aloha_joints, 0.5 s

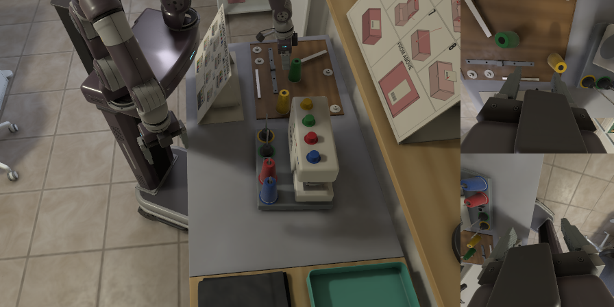R joints 33 -12 30 121 1 41 6, 275 -328 377, 0 0 -100, -64 -76 -1, 94. L joints 18 26 37 97 2 11 -3, 425 303 204, 14 4 -99, 29 -96 0, 63. Torso joints 824. Base. Camera 696 -778 1226, -25 49 -83, 92 39 -5
[0.309, 0.456, 0.652, 1.696, 0.037, 0.194, -0.055, 0.67, 0.581, -0.206, 0.526, 2.103, 0.009, 0.716, 0.113, 1.00, 0.824, 0.000, 0.000, 0.000]

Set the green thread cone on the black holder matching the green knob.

[0.526, 0.724, 0.588, 1.431, -0.003, 0.261, -0.005, 0.67, 0.580, -0.205, 0.526, 2.103, 0.007, 0.716, 0.115, 1.00, 0.824, 0.000, 0.000, 0.000]
